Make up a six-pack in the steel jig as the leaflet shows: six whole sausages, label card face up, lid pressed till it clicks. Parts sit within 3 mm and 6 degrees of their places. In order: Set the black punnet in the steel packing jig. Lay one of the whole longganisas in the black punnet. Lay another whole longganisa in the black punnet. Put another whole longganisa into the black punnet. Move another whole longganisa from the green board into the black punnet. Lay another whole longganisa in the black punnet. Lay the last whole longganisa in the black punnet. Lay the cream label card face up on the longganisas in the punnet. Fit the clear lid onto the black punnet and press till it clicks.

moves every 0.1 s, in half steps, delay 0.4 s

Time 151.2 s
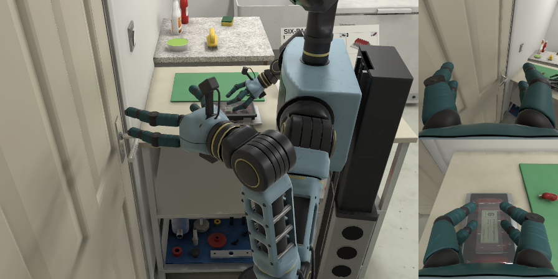C534 R523688586420560499499500600038t519473631i519527631m481531631r481472631e616663530 L482587399434507574575505566112t519566631i519434631m481434631r481566631e533657363

R501490498r500527492
R501492498
Rr500529491
hold
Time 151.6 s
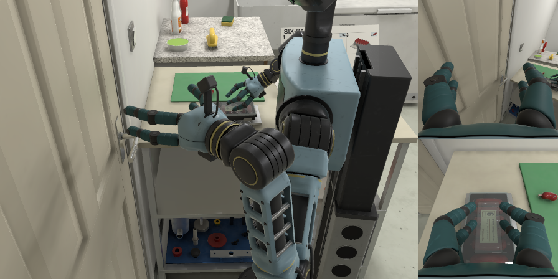C534 R523687587421561499498500600038t519473631i519527631m481529631r481471632e617663530 L481586400434507575575505566112t519566631i519434631m481434631r481566631e533657363

Rr500530490
hold
Rr500530489
R501500498m500467487r500531489
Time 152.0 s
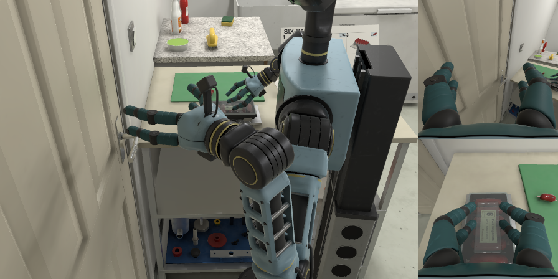C534 R523686587420560499498500600038t519473631i519527631m481528631r481470632e617662530 L481586400434507574575505566112t519566631i519434631m481434631r481566631e533657363

R501502498
R501506498r500531488
R501508498r500532488
R501508498
R501506498t500494500i500506500m500472489r500527490
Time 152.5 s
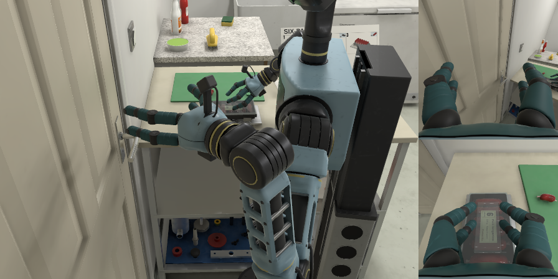C534 R523686587420560499498500600038t519473631i519527631m481528631r481470632e617662530 L481586400434507574575505566112t519566631i519434631m481434631r481566631e533657363

Rt500483500i500517500m500483494r500516494
Rm500486495r500513495
Rm500488496r500510496
Rm500490497r500507497
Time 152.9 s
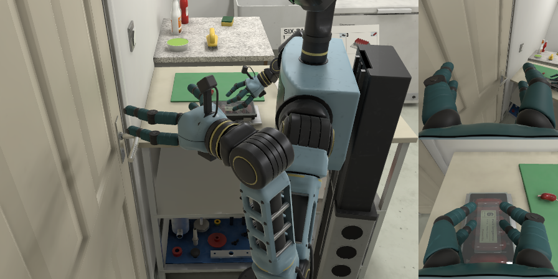C534 R523687587420560499498500600038t519473631i519527631m481528631r481470632e617662529 L481586400434507574575505566112t519566631i519434631m481434631r481566631e533657363

Rm500492498r500504498
Rm500495499r500502499
Rm500498500r500499500
Rm500500501r500497501
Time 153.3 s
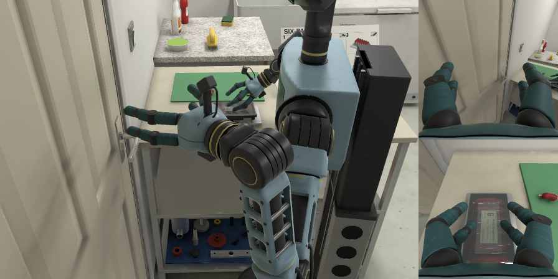C534 R523687586420560499498500600068t519457631i519541631m481530631r481471630e616662529 L481586400434507574575505566112t519566631i519434631m481434631r481566631e533657363

Rm500502500r500495501
Rm500504500r500491501
Rm500506500r500490501
Rm500508500r500491500
Rm500509500r500494500
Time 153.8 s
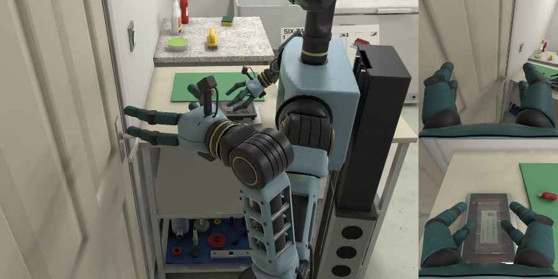C534 R524687586420560499498500600071t519456631i519543631m481532631r481468630e617662529 L481586400434507574575505566112t519566631i519434631m481434631r481566631e533657363

Rm500507500
Rm500505500
hold
hold
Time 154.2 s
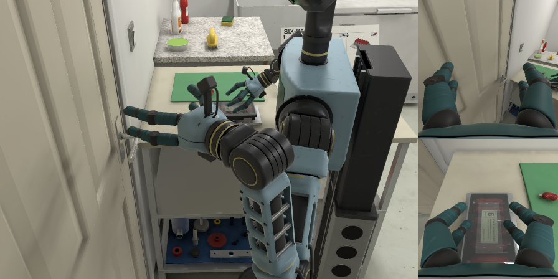C534 R524687586420560498498500600071t519456631i519543631m481539631r481458631e617662529 L481586400434507574575505566112t519566631i519434631m481434631r481566631e533657363

hold
hold
R500502503
R499502504
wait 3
R500492500
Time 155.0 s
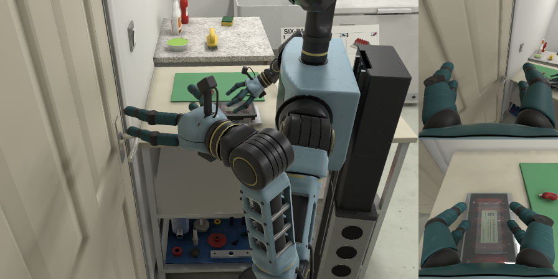C534 R524688586420560499498500600071t519456631i519543631m481544631r481457631e617662529 L481586400434507574575505566112t519566631i519434631m481434631r481566631e533657363

R500478500
R497456503
R495436509
R490420515
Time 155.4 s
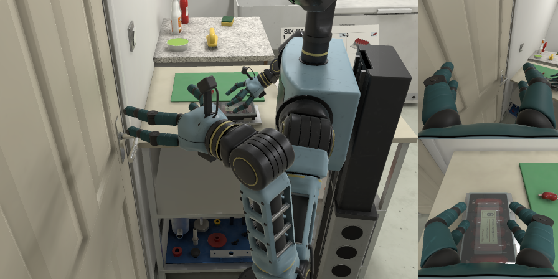C534 R523687587420560499498500600071t519456631i519543631m481544631r481456631e616663530 L481587400434507574575505566112t519566631i519434631m481434631r481566631e533657363

R482410521
R474404530
R467400538
R466402542e477480607
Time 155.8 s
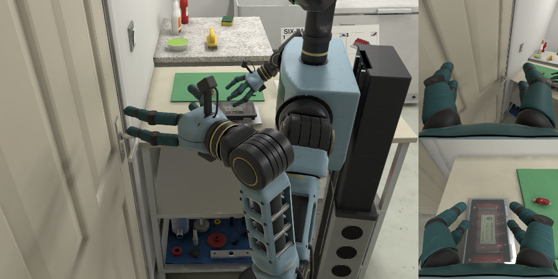C534 R523678588420561499498500600071t519456631i519543631m481544631r481456631e617662535 L481587400434507574575505566112t519566631i519434631m481434631r481566631e533657363

R465408541
R473428532
R480448523
R491472511
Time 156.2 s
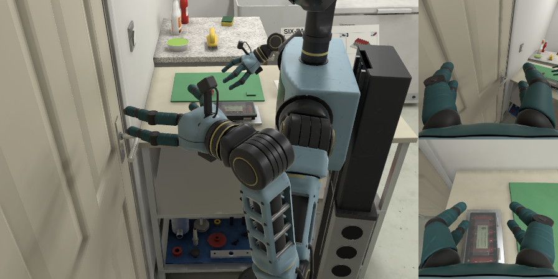C534 R518661594421561498498500600071t519456631i519543631m481544631r481456631e615660551 L481587400434507575575505566112t519566631i519434631m481434631r481566631e533657363

R496486505
hold
hold
hold
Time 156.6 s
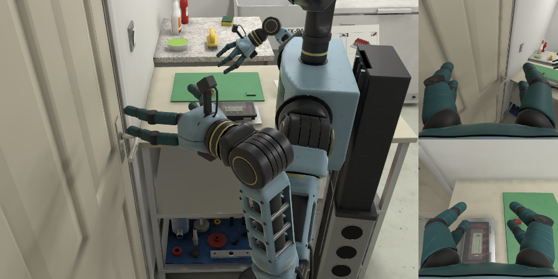C534 R514651598421561498498501600071t519456631i519543631m481544631r481456631e612656562 L481586400434507575575505566112t519566631i519434631m481434631r481566631e533657363

hold
hold
hold
hold
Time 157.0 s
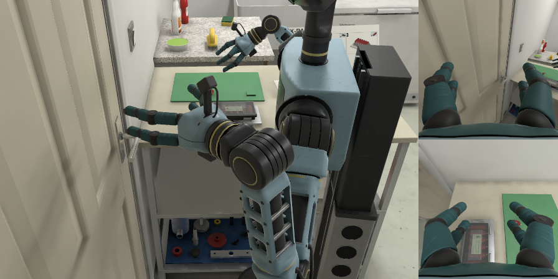C534 R514650598420560498498500600071t519456631i519543631m481544631r481456631e611656562 L481586400434507574575505566112t519566631i519434631m481434631r481566631e533657363

hold
hold
hold
hold
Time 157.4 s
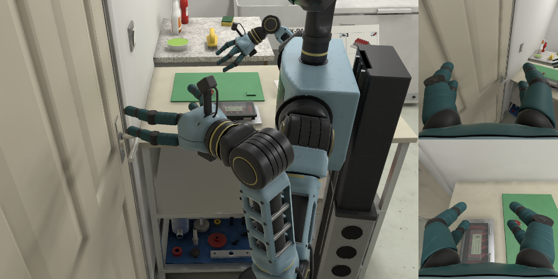C534 R514650598420560498498500600071t519456631i519543631m481544631r481456631e611656562 L481586400434507574575505566112t519566631i519434631m481434631r481566631e533657363

hold
hold
hold
hold
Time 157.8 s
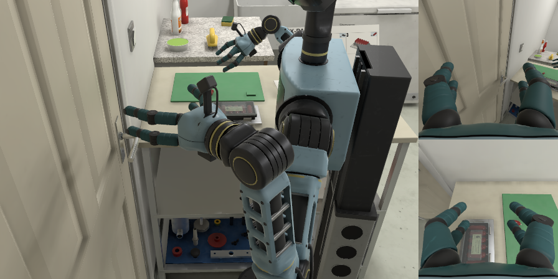C534 R514650598420560498498500600071t519456631i519543631m481544631r481456631e611656562 L481586400434507574575505566112t519566631i519434631m481434631r481566631e533657363

done
